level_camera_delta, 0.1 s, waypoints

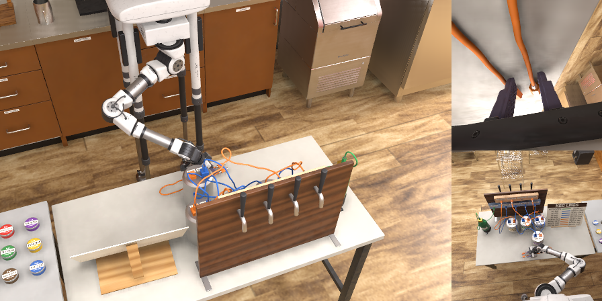R -43 1694 1563, 50 82 29, -50 0 87, 32. Base. Camera 2450, 1 71 71, 100 -1 0

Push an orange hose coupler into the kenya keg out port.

R518499519500501500500 B500500500
